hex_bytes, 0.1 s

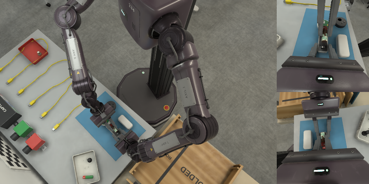R -121 1115 244, 45 77 -46, -70 -1 -71, 13. L -100 1161 222, -54 64 55, 71 0 71, 35. Base. Camera 2033, 1 93 36, 100 -1 0

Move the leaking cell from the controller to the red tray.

8038067FD800800800FFF8067FD7ED800800800FFF800800800
